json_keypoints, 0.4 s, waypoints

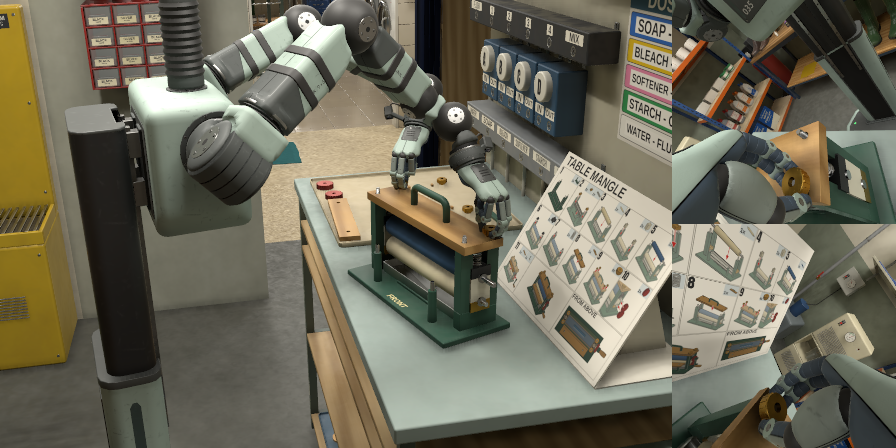R 529 -199 1058, -3 -1 -100, 23 -97 0, 17, tips 11 25 104, 20 56 105, 5 54 105, -9 36 47. L 494 96 1058, -4 -2 -100, 70 72 -4, 17, tips 14 -24 104, 20 -56 105, 5 -52 105, -9 -36 47. Base. Camera -152 -1341 1605, 30 88 -38, 94 -34 -3
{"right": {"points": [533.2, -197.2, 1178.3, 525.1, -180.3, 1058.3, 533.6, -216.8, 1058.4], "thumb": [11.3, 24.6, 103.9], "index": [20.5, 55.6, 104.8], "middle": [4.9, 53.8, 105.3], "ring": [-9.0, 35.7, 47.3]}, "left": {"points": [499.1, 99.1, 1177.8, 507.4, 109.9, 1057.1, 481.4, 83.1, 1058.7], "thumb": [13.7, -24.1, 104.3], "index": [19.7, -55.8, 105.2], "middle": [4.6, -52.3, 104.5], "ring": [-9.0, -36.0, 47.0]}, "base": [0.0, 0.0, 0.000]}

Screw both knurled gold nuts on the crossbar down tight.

{"right": {"points": [532.8, -197.2, 1179.6, 525.0, -180.7, 1059.6, 533.3, -216.7, 1059.8], "thumb": [10.8, 24.4, 104.0], "index": [20.5, 56.8, 104.9], "middle": [4.9, 54.8, 105.3], "ring": [-9.1, 35.8, 47.3]}, "left": {"points": [496.8, 100.0, 1177.2, 504.3, 110.7, 1056.5, 478.7, 84.5, 1058.2], "thumb": [14.0, -23.7, 104.4], "index": [19.7, -56.6, 105.2], "middle": [4.6, -53.3, 104.5]}, "base": [0.0, 0.1, 0.000]}
